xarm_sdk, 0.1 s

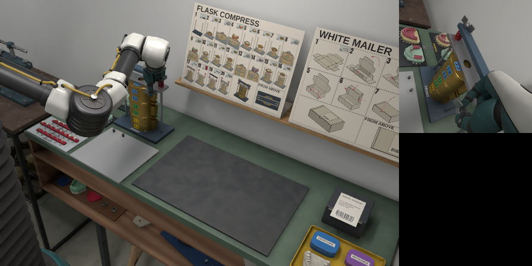R 452 -465 244, 0 -1 -100, 88 48 0, 5, tips 15 33 124, 15 62 125, 7 45 63, -10 43 56, -22 42 51. Base. Camera -613 -956 934, 77 22 -59, 31 -95 5
arm.set_servo_cartesian([452.0, -465.0, 244.4, -179.9, 0.4, 118.5])
arm.set_gripper_position(47)
arm.move_thumb(14.9, 33.4, 124.3)
arm.move_index(15.4, 62.0, 125.0)
arm.move_middle(6.8, 45.4, 63.1)
arm.move_ring(-10.5, 42.6, 55.6)
arm.move_little(-22.1, 42.2, 50.9)
base.move(0.0, 0.0, 0.0)

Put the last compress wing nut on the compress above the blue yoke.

arm.set_servo_cartesian([479.2, -472.3, 288.4, -179.9, 0.3, 127.2])
arm.set_gripper_position(0)
arm.move_thumb(15.5, 41.3, 122.2)
arm.move_index(16.3, 54.7, 122.6)
arm.move_ring(-10.7, 42.9, 55.3)
arm.move_little(-21.7, 42.2, 50.8)
base.move(0.1, 0.0, 0.0)
